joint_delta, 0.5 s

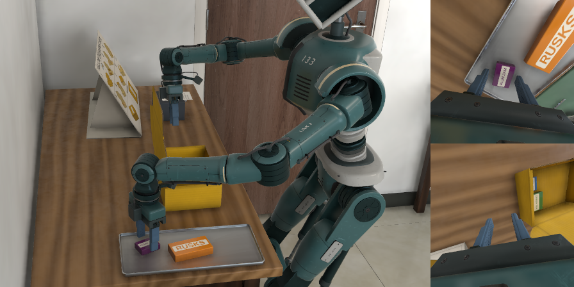R joints 58 50 -57 99 85 -90 39, 465 -209 121, -3 30 -95, -7 95 30, 40. L joints 70 36 -78 58 -104 82 -134, 580 311 32, 0 0 -100, -44 90 0, 58. Torso joints 402. Base. Camera 639 1604 976, -15 -88 -46, -99 15 4

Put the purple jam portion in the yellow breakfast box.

L490494498488497485495500 B500500500
